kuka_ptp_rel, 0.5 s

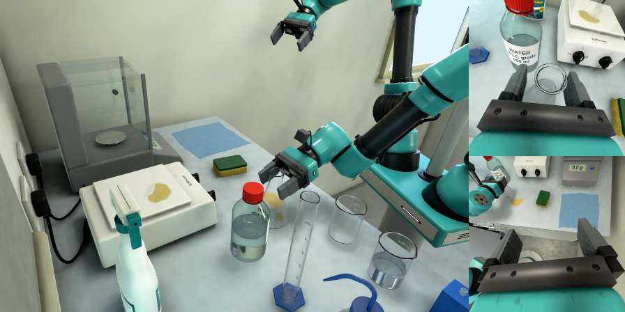R joints -12 -8 116 5 28 147, 494 -263 358, 68 42 -61, 54 -84 3, 94. L joints -7 35 126 -144 60 -31, 678 163 113, 88 29 -37, 31 -95 0, 62. Camera 939 715 543, -24 -83 -51, -97 25 4

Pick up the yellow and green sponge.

L: PTP_REL {A1 -4.45, A2 -1.74, A3 5.74, A4 3.50, A5 2.88, A6 1.47}
L: GRIP(73.9)
